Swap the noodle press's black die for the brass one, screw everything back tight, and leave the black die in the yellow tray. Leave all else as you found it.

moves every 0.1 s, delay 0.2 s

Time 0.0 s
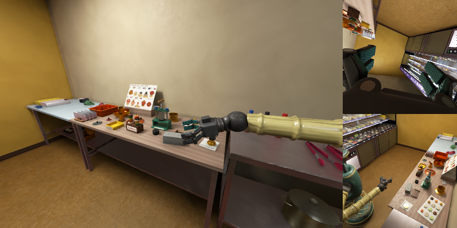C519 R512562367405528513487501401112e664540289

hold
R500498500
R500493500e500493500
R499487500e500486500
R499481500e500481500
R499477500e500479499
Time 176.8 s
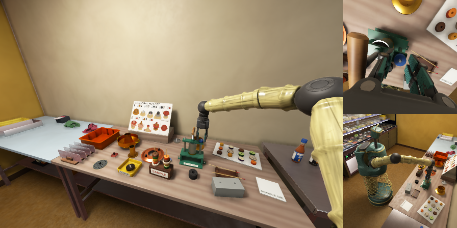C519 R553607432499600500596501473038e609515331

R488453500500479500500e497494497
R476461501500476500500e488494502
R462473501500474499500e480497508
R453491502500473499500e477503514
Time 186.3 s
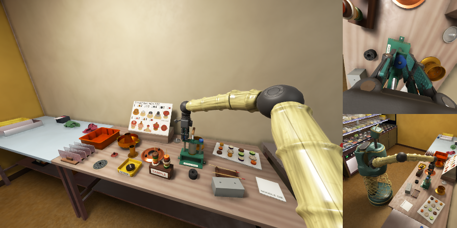C519 R524611441499600500542501591027e588520344

R500502499500555499500
R500502499500554500500
R500502499500554500500e477485495
R500502499500555500500
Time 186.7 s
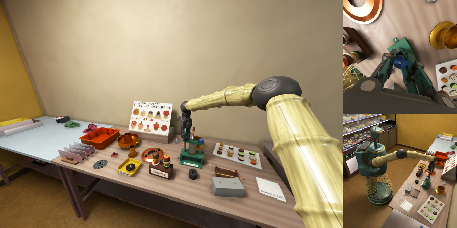C519 R524611441499600500595501531027e581514342

R499502499500554500500e475487495
R499502499500554500500
R499502499500554500500e473488494
R499502499501555500500
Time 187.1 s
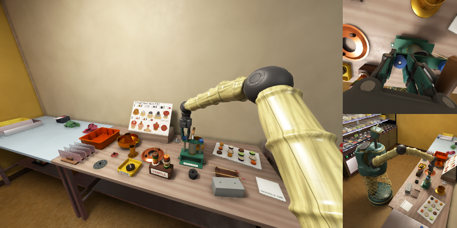C519 R524611441500600500587500450027e571507339

R499502499501554500500
R499501499501554500500e470492494
R499501499501554500500
R499501499501555500500
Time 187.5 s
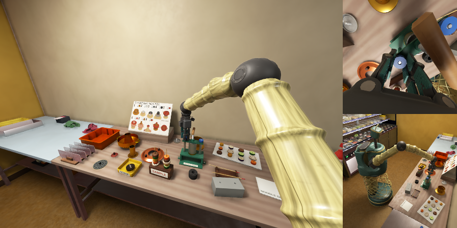C519 R524612441500600500521500402027e557502337

R499501499501542500500
R499501499501519500500
hold
hold
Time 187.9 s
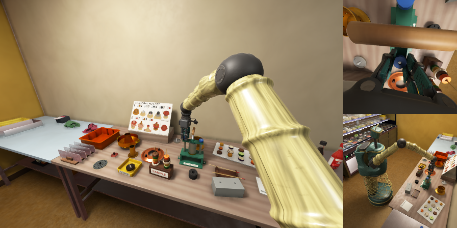C519 R525612441500600500448500414027e545500334

R500500500500500500500
hold
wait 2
R499500500500500500511
hold
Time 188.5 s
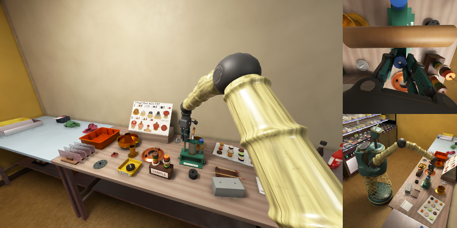C519 R524612441500600500445500417027e544500334

hold
hold
R500499499500498500500
R500500499500481499500
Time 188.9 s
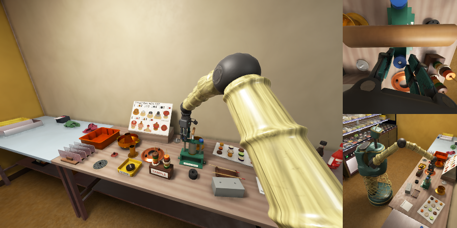C519 R524612441500600500444499417038e544500334

R499501500500459499500
R500501500500449500500e532504505
R501500500500446500500
R500499500500446500500
